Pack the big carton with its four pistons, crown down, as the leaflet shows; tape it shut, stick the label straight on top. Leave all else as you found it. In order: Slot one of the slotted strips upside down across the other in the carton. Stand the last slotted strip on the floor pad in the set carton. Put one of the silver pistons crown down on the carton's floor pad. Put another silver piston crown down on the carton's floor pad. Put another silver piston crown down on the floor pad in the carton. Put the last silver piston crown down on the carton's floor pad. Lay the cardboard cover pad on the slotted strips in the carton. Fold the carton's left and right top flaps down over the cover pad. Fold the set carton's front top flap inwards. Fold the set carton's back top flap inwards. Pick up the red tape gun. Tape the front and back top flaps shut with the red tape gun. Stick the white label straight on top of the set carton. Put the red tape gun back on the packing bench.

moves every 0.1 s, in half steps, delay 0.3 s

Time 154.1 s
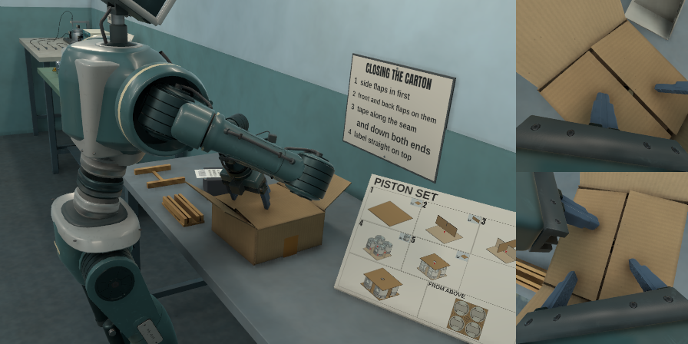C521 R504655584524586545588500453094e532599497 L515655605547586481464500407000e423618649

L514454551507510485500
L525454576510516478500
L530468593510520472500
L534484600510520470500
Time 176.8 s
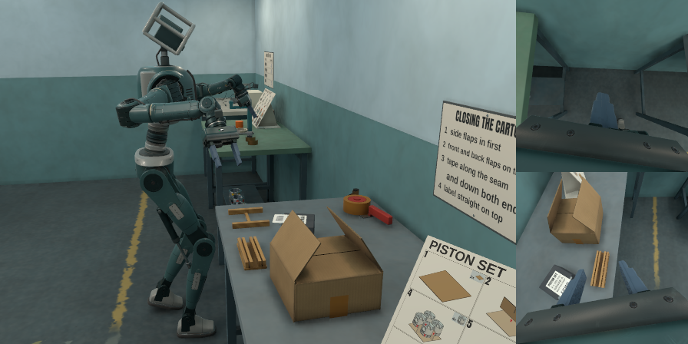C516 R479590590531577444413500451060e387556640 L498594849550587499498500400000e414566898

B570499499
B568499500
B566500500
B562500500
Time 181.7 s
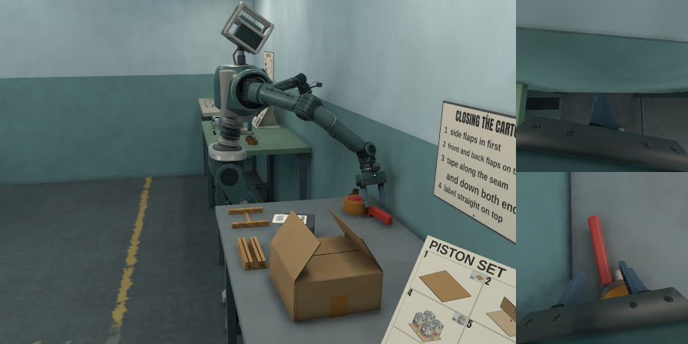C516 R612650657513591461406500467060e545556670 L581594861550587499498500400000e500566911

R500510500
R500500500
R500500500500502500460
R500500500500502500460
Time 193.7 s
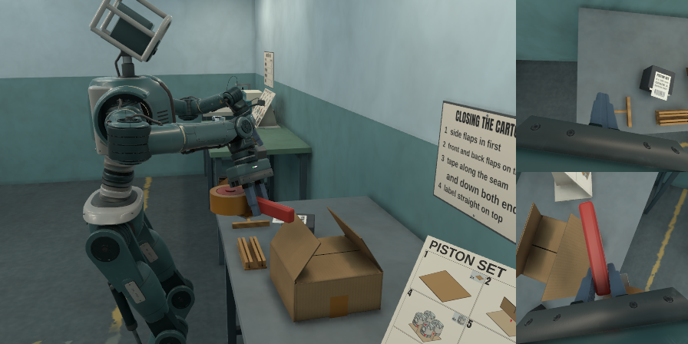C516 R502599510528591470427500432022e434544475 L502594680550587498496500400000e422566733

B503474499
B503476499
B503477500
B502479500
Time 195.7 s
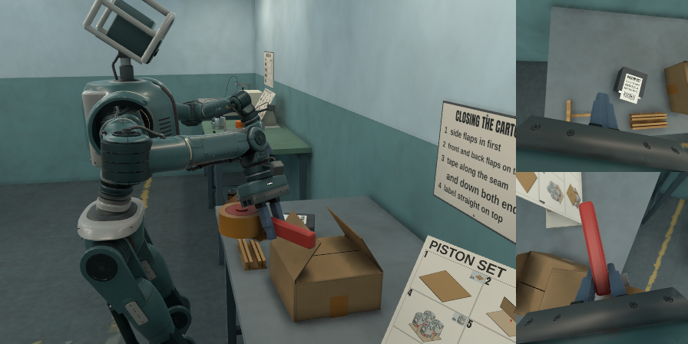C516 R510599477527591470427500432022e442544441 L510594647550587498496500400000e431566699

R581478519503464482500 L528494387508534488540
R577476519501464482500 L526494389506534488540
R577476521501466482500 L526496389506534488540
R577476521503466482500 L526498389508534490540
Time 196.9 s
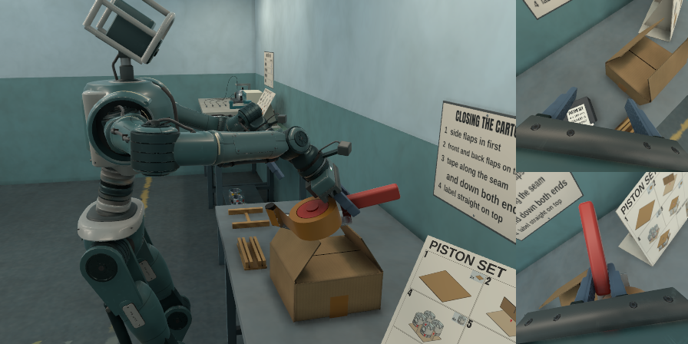C516 R557587488569572509493519402022e454542445 L525592580558576471435522427092e467575665

R508504496497476470500 L522510393506532488500
R494510490497478468500 L519524405506530490500
R488512490499480468500 L515538425504524490500
R488514490497480468500 L509552458502514492500
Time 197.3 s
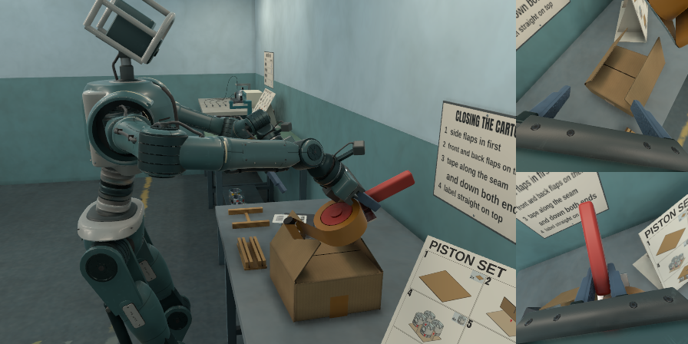C516 R567585490578558524517517403022e457543447 L530593556556573460421531447109e475573648

R488512490497480468500e484500493 L504562486502506492500e496516492
R486512490497482466500e492496496 L508562502e488526502
R488510488497480466500e496504498 L518554507500500494500e488528500
R484516495497478470500e502512502 L536534511
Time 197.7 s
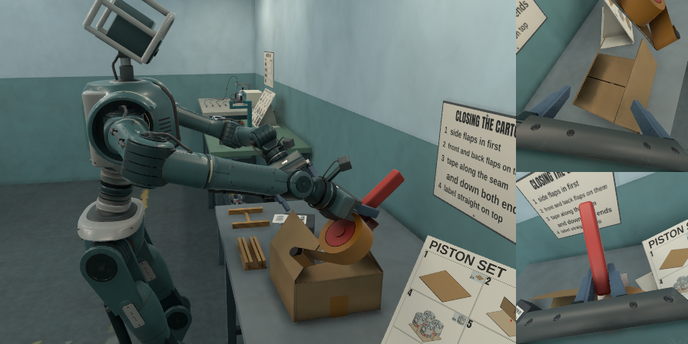C516 R565589488586538535535508407022e450547444 L533602542554571455417538460109e477574636

R484516493497480468500 L551520514500498502500
R486512494497484468500 L538518511496498514500
R488512494499490468500 L514528506493500526500
R490506498505500468500 L498534502491500534500
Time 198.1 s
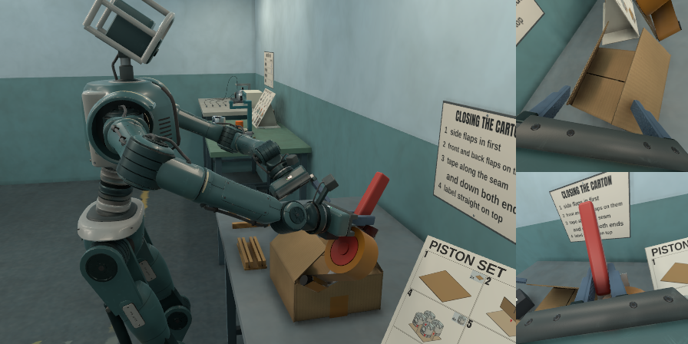C516 R562592485587517547548496413022e450548443 L538612543556569455418541461110e475578636

R492504498509512470500 L492538498491500536500
R494502500513518470500 L486550496491500536500
R494502500515522471500 L484560497493500536500
R494504500513522472500 L490556498497500524500
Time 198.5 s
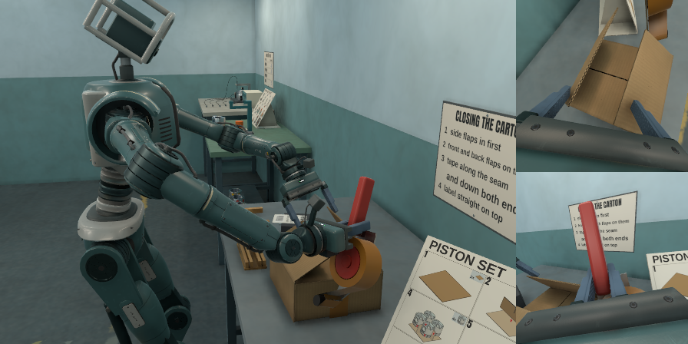C516 R559594484587493549547484414022e453553445 L541619544539578451411518458109e475578632

R494504502513522472500 L494546500498500510500
R492506508511518476500 L494540500
R491508520509514482500 L498538502502500502500
R491512530506508490500 L498528502
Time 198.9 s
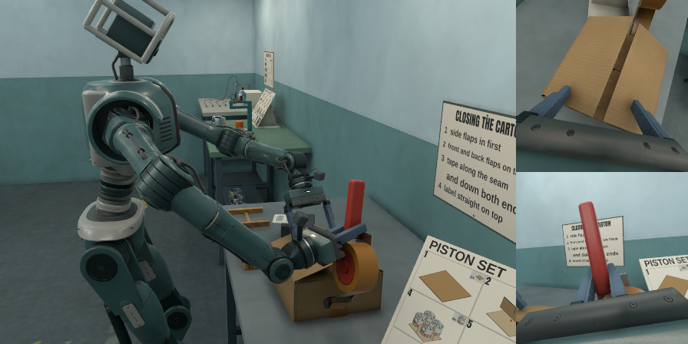C516 R558596484589472535532484407022e456559448 L540628544525581447409500458109e475580628

R491512536 L498518502
R493506532e512504510
R495500524
R495498524
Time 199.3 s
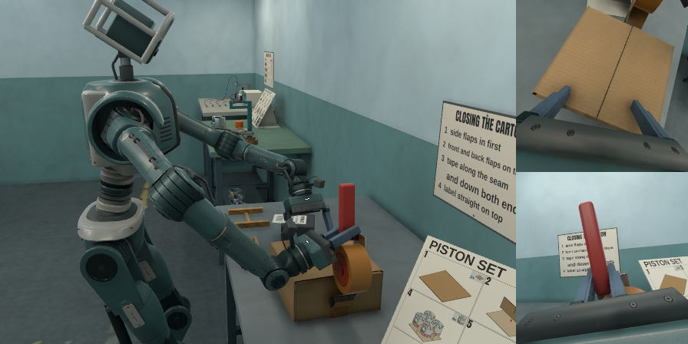C516 R556598489588460525521486403022e461566452 L539632544524581447409500458109e474582626

R495498526
hold
R500498512
hold
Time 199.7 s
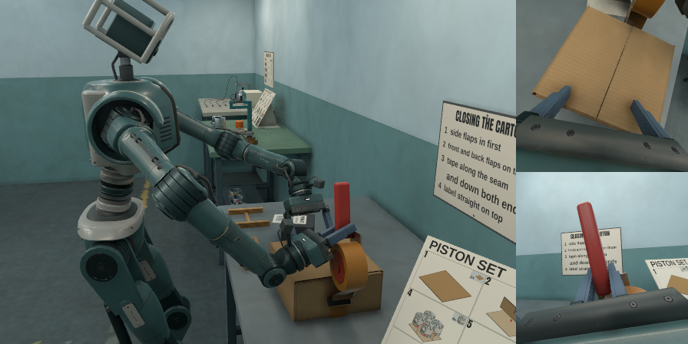C516 R555599493588460526521483404023e462566453 L539632544524581447409500458109e474582626

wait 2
R500498508
R500498510506498500500
R499492518502498500500
R495482526496498498500
R493472534492498496500
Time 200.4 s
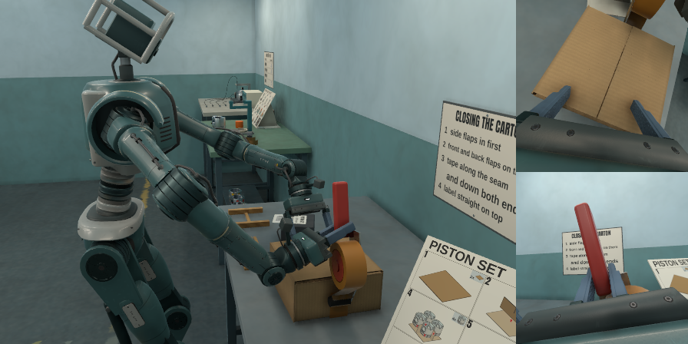C516 R555599495588461526521483404023e462566453 L539632544524581447409500458109e474582626

R493468536490498496500
R493468538488498496500
R493466538486496496500
R493466538486498496500
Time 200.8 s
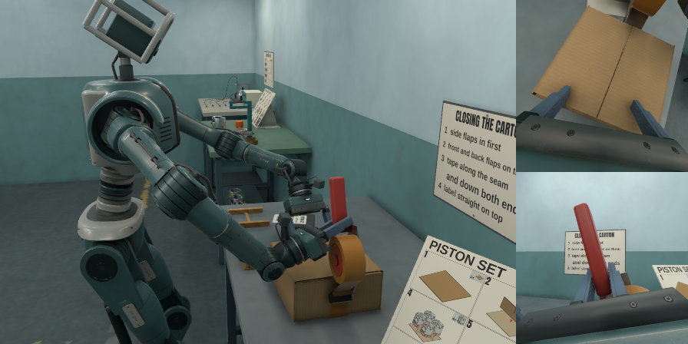C516 R554596498587460529520476405023e462565453 L539632544524581447409500458109e474582626

R491468538486498496500
R491476540486498496500
R491486542486498496500
R491494542484498497500
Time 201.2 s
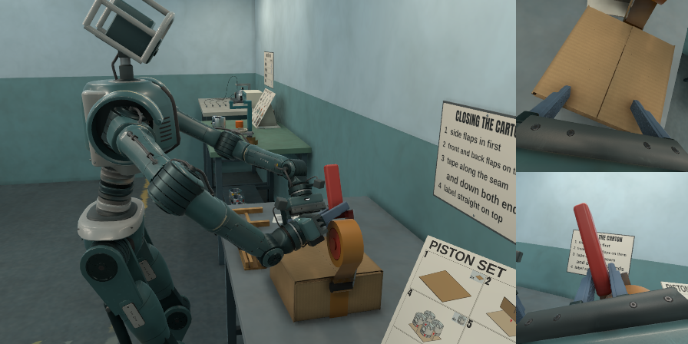C516 R552590505586463534520462410023e461562451 L539632544524581447409500458109e474582626

R491502540484498497500e512498508
R491506540486498496500e516502511
R491508540488498496500e516502511
R489512538490500498500
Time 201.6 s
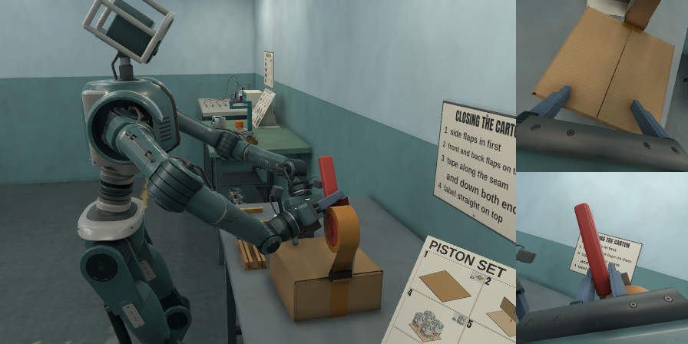C516 R551587513585465540519449416023e461561451 L539632544524581447409500458109e473582626

R491514536490500498500
R491514536490500498500
R491514536492500498500
R491514538492500498500
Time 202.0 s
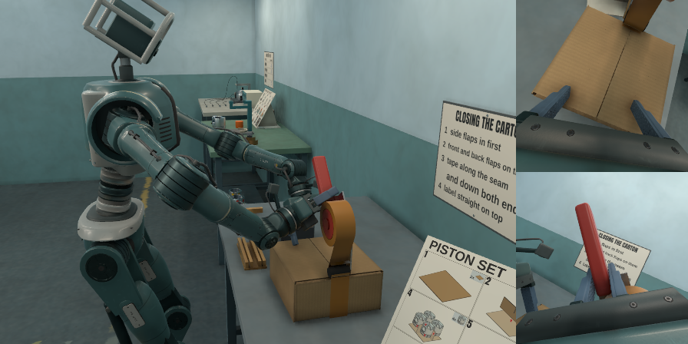C516 R549588522584468544518439423023e464561453 L539632544525581447409500458109e474582626

R493514534492500498500
R497508520
hold
R500502500
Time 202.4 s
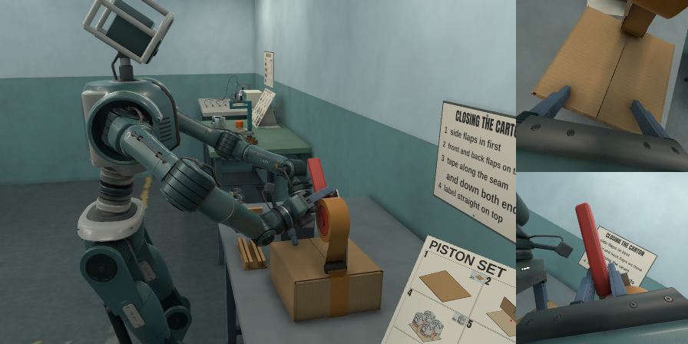C516 R547591530583471547516431429023e466562455 L539632544525581447409501458109e474582626

hold
hold
R502502498 L493472534502494502500
R502502494 L485438573502488504500
R505498482508500502500 L480422603500478502500
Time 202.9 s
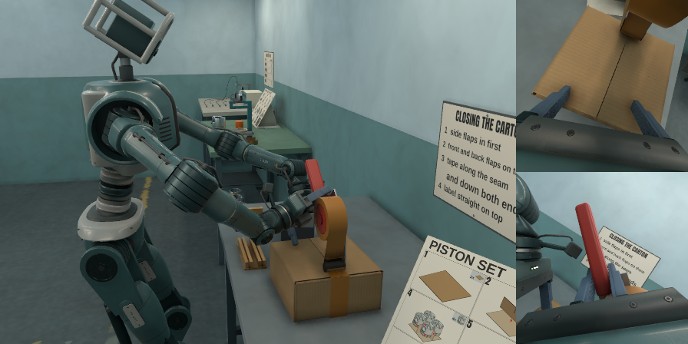C516 R546592533583472548516429431023e467563456 L539632544525581447409501458109e474582626

R507496468510500502500 L476430617500470502500
R511496460510500502500 L474440623502468504500
R509498466510500502500 L473444629502466504500
R502502494504500502500 L471448631502466502500
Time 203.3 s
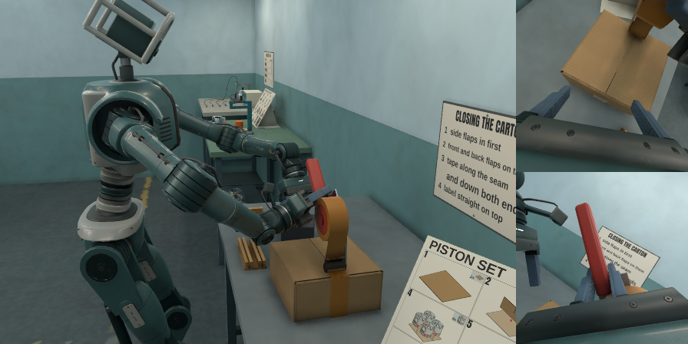C516 R547591530583471547516431429023e466563455 L535619563531582452416499445109e472579648

R493508522498500500500 L471450633502466502500
R489510542496500498500 L471452633502466504500
R488510550496500498500e525510523 L471454633502466504500
R486512561494500498500 L471454635504466502500
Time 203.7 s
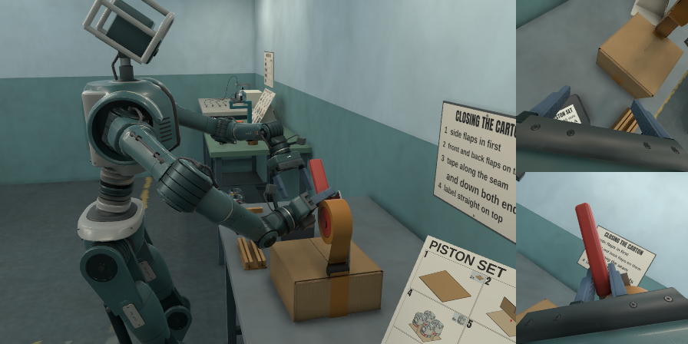C516 R548591527583471547517432429023e465562454 L530609587539583460430499428109e466576666

R482512569494500498500 L469456635504466502500
R483512575494500498500 L469458635502466502500
R483512577494500498500 L469458637502466502500
R483512577496500498500e534524547 L467460635502466504500
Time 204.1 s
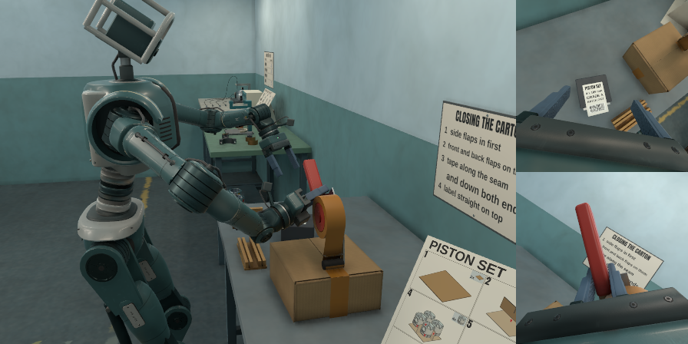C516 R545593539583473549515427434023e469564458 L524600616546584472450499414109e453570685

R481512577496500498500e534524551 L467462633502466504500
R481514577494500500500e530524551 L470466623502468502500
R483514575494500500500e526526553 L474470611502472502500
R483514575496500498500e524528557 L477474595502476502500
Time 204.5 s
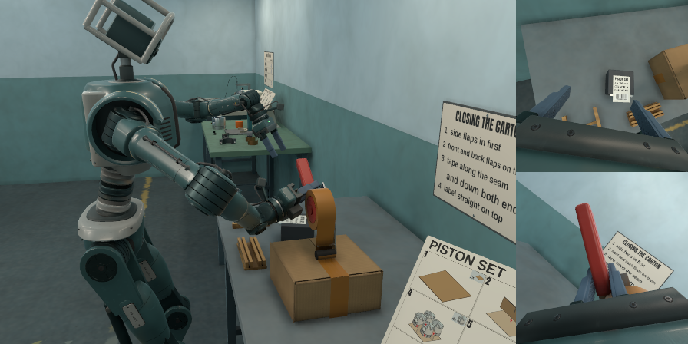C516 R542596555582475551514422439023e475569466 L517591645550586485473498404109e436563698

R483512577496500498500e522528559 L483480577502482502500
R483512577496500498500e520526561 L490488544502490502500
R485512575496498498500e518524561
R483514575494498498500e514524564
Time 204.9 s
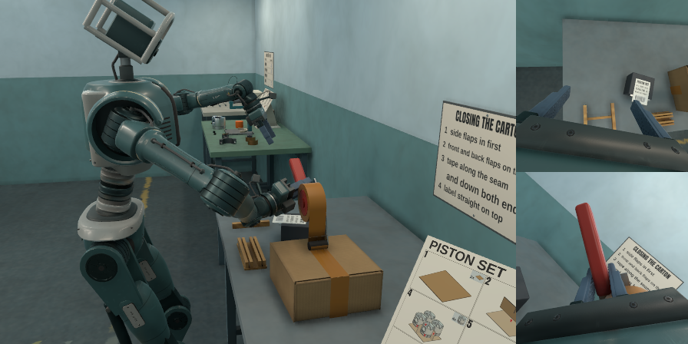C516 R538599572582478553512417446023e482574477 L512585667550586496493499400109e421556704

R482512571494500500500e510524562
R486510557492500498500e508516550
R491510540490500496500e507508536
R493512528486500496500e505504528
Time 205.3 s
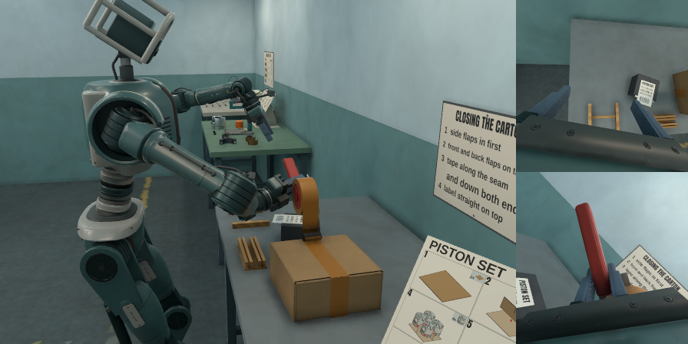C516 R534602588581480555511413452023e486578490 L511583671550587498495500400109e418554705

R493512526484500497500e505500524
R495514522484500495500
R497520518486500494500
R496522514486500496500
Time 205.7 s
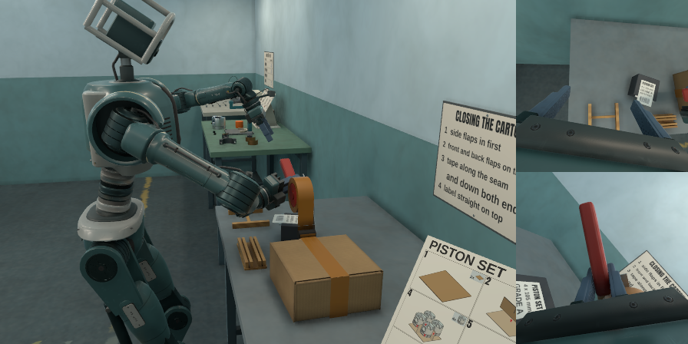C516 R532604597581483556510409459022e487581499 L511584671550587498495500400109e418554705

R496522512488500496500
R498524502488500496500
R502524490488500496500
R505524484488500496500 L500500500
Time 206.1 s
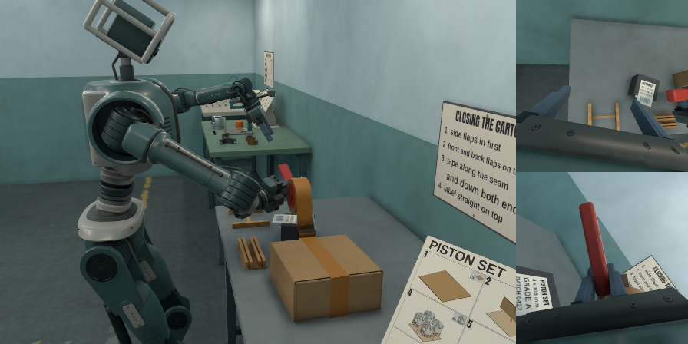C516 R532609601581487558508406468022e487582503 L511584671550587498495500400109e418554705

R505524484488500498500
R502526488492500498500
R504530488
R504532490
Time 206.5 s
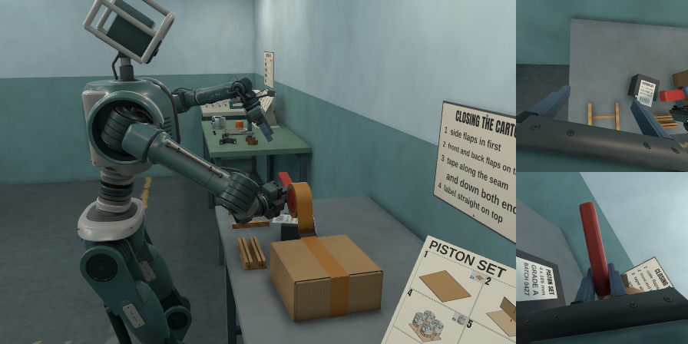C516 R532614600580489559506404474022e487583503 L511584671550587498495500400109e418554705

R504532492
R504532492
R502530492
R502520492
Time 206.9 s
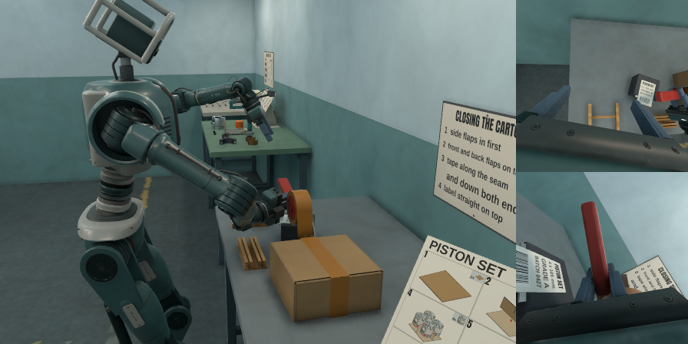C516 R532620599580489559506404474022e486585504 L511584671550587498495500400109e418554705

hold
hold
R509484478508502502500e505488484
R513466462522502505500e505486470
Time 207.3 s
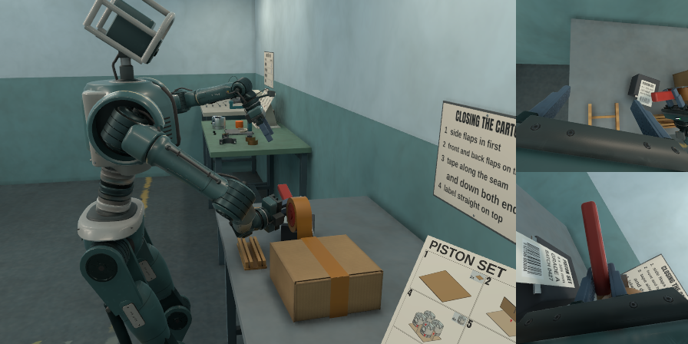C516 R532625599580489559506403475022e484588505 L511584671550587498495500400109e418554705

R514456455528500507500e501486462
R512456456526500507500e499488462
R512456456526502505500e499488464
R512456456528502505500e499490466
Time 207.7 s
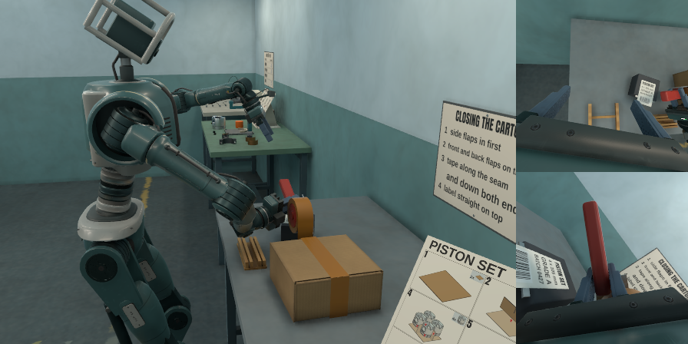C516 R533620595581485557509408462023e485587503 L511584671550587498495500400109e418554705

R513454458528500505500e497488466
R511454460528500505500e497488468
R511456462530500507500e495492472
R509458470528500507500e497492476
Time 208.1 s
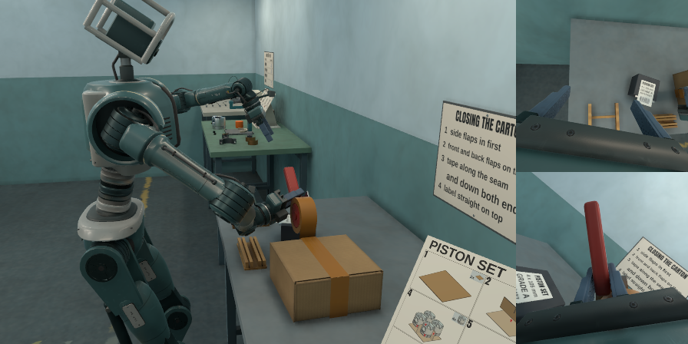C516 R535612586582476552514420441023e484586496 L511584671550587498495500400109e418554705

R500466504e502498502
R489478542500500498500e509504530
R484484561492500496500e512506548
R486488559492500498500
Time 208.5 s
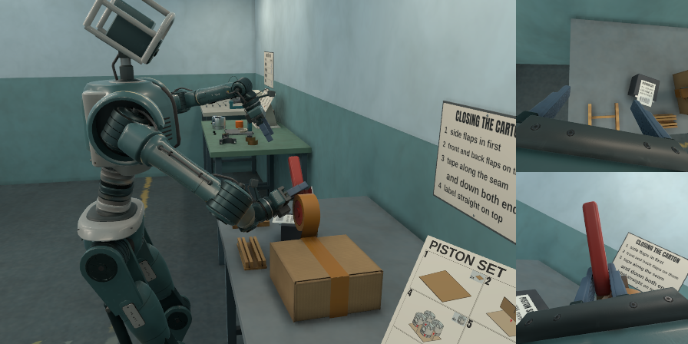C516 R537603580583469546517436425023e483584490 L511584671550587498495500400109e418554705

R491490536
hold
hold
hold
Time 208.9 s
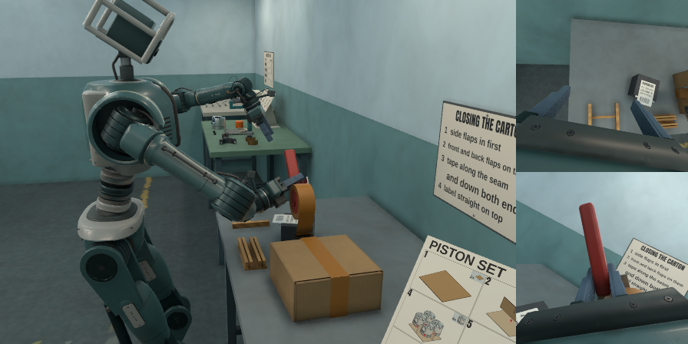C516 R534600591583470547517433428022e485585497 L511584671550587498495500400109e418554705

hold
Re482526491
Re461550483
Re451560484
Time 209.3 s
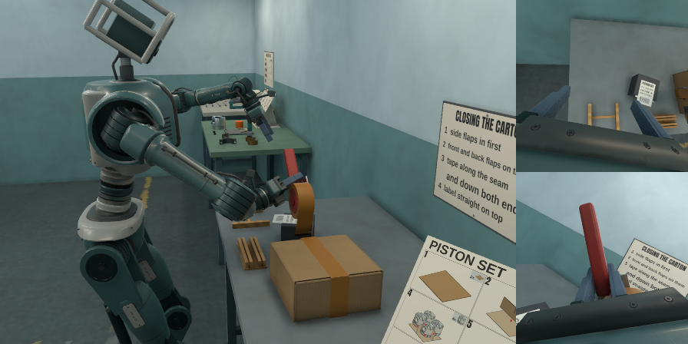C516 R534600592583470547517433428022e485585498 L511584671550587498495500400109e418554705

R500496498e450558488
R500498498498502498500e446558494
Re444554500
R500498498e440554506
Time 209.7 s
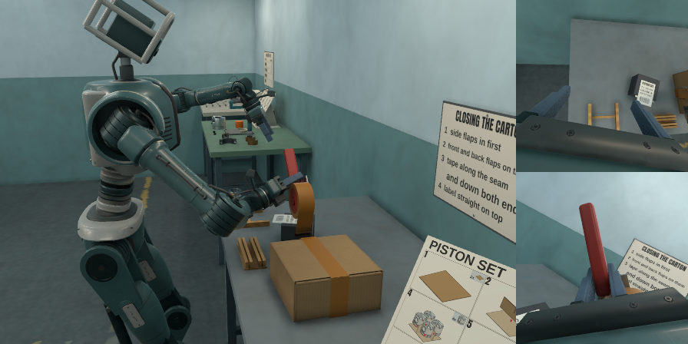C516 R534600592583470547517433428022e478593496 L511584671550587498495500400109e418554705

Re438550510
R502498498e437548516
Re435546522
Re437542528
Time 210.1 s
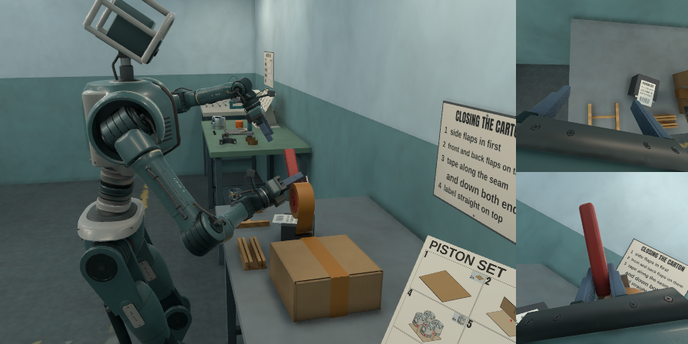C516 R534600592583470547516433428022e466605495 L511584671550587498495500400109e418554705

R500498498e435536534
Re435532538
R500498498498502500500e439528542
Re442524546
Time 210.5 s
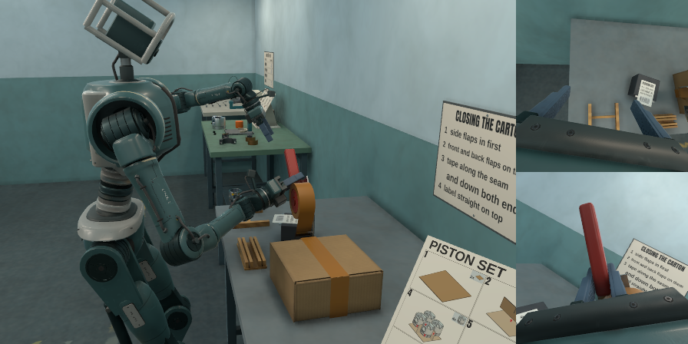C516 R534600592583470547517433428022e452615500 L511584671550587498495500400109e418554705

R500498500e448516546
R500500498e459510539
Re477506523
hold
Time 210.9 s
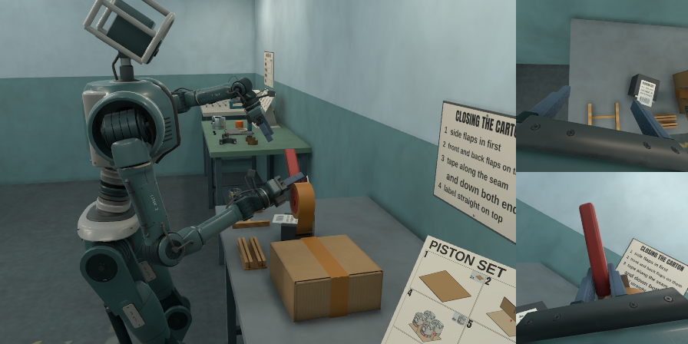C516 R534600592583470547517433428022e439621509 L511584671550587498495500400109e418554705

hold
hold
R500498502e510498494
Re525494477
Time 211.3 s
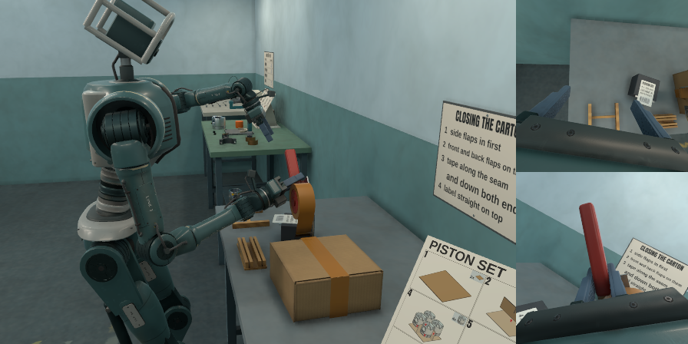C516 R534600592583470547517433428022e433623514 L511584671550587498495500400109e418554705

R500498502e539488465
Re547484460
Re553480460
R500498502e557476460
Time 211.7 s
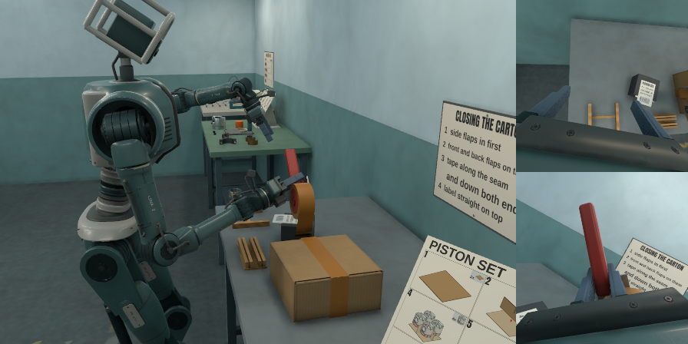C516 R534600592583470547517433427022e436622512 L511584671550587498495500400109e418554705

R500498502498498498500e559472464
Re561468466
R500498500e561462472
R498496502e561460478
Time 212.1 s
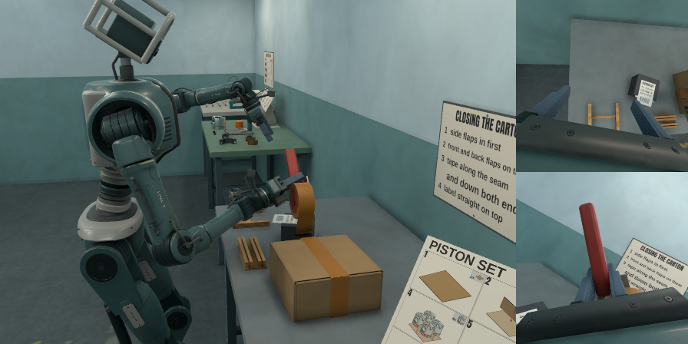C516 R534600592583470547516433428022e446618503 L511584671550587498495500400109e418554705

Re559456482
Re560456488
R500490502500498500500e556454490 L500508494496498498460
R498456502500496502500e540462487 L503534466482496497460
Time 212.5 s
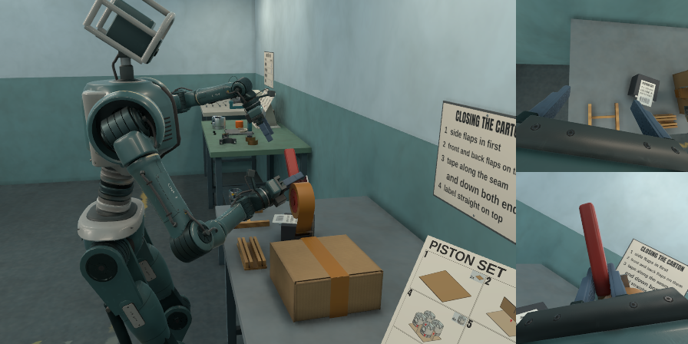C516 R534600592583470547516433428022e459611497 L511584671550587498495500400109e418554705

R498422498500492502500e525468475 L506560440470496493460
R499422472504482506500e514460443 L505574426464496491460
R500438446508472510500e503448412 L505574426462494491460
R500448430510466512500e492440398 L507572426462494491460
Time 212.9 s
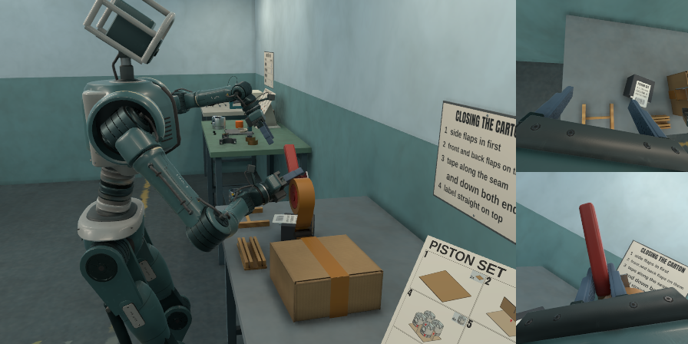C516 R533594592583470548518434427022e470602494 L512589666552585491497491400095e418555705

R501448426510466514500e483436401 L505574426462494491460
R499450424510466514500e473436407 L505572426462496491500
R499452426510468514500e465442419 L506568432462494491500
R497466424509476518500e461446429 L502562440462492493500
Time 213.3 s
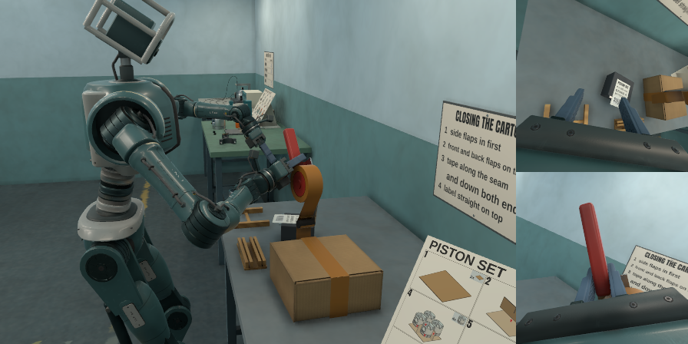C516 R533581580574473562539442429022e470592478 L513605650557577470500464407059e416560704

R495480424505486522500e458448437 L494552452464490493500
R489500424501498526500e452450442 L483536471464486495500
R485516426499510530500e452448448 L476522489466482497500
R483524427497514534500e452442454 L472514501468480499500
